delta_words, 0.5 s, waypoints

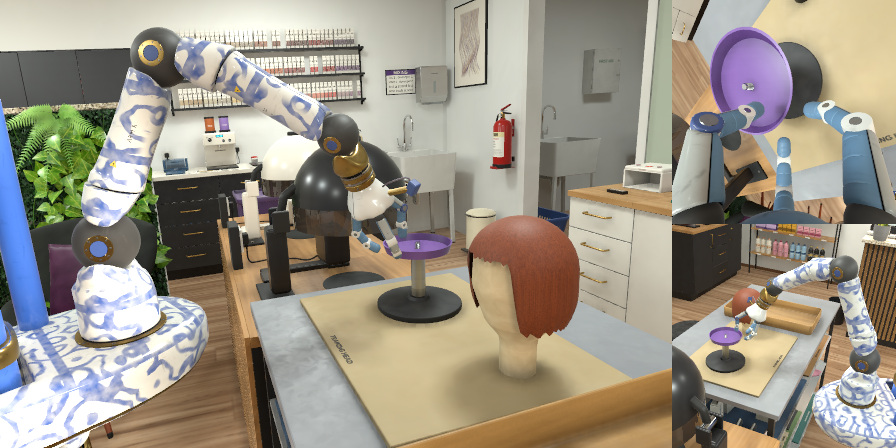R 93 262 909, 37 88 30, -70 47 -53, 51, tips 0 -34 147, 29 17 147, -29 16 147. Base. Camera 433, -1 23 97, 100 6 0

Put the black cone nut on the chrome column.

R right 52 up 156 near 18 tipnear 14 ccw 25 tipright 11 open 1t500500500i500500500m500500500 B500500500
